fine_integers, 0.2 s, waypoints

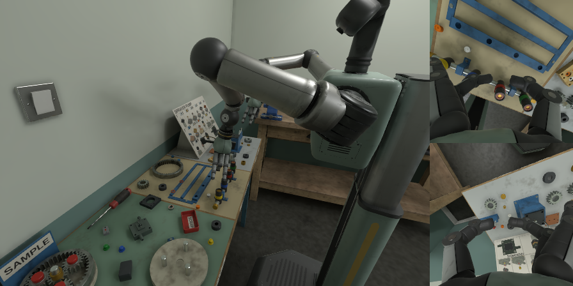R 470 -362 175, 0 -1 -100, 8 100 -1, 22, tips 0 -21 129, 23 102 129, 0 19 130, -23 102 129. L 468 112 88, 16 11 -98, 53 -85 -1, 28, tips 0 23 129, 23 -100 131, 0 -22 131, -23 -100 131. Base. Camera 120 790 553, 43 -80 -42, -88 -48 3
47035,-36234,17515,-1224,-31385,116,2231,0,-2081,12863,2303,10222,12917,0,1920,13047,-2303,10221,12918,46792,11173,8751,-29450,-8406,-2815,2764,0,2325,12851,2303,-10016,13145,0,-2209,13092,-2303,-10018,13135,0,0,0

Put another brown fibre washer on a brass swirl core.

47087,-36250,17483,-1225,-31376,124,2224,0,-2146,12862,2303,10194,12903,0,1931,13040,-2303,10193,12903,51598,14004,6523,-30280,-6510,-1804,2780,0,2309,12911,2303,-10278,12937,0,-2171,13084,-2303,-10335,12826,-6,63,3
